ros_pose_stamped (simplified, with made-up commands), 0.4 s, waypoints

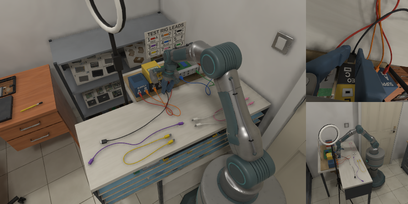R 648 25 54, 7 17 -98, 1 98 18, 18. Base. Camera -101 427 873, 63 -27 -73, -45 -89 -6
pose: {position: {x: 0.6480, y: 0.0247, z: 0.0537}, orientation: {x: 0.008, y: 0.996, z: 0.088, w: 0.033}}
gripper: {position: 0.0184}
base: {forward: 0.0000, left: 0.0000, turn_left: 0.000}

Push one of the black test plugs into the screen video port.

pose: {position: {x: 0.6592, y: 0.0247, z: 0.0474}, orientation: {x: 0.009, y: 0.995, z: 0.088, w: 0.036}}
gripper: {position: 0.0099}
base: {forward: 0.0000, left: 0.0003, turn_left: 0.000}
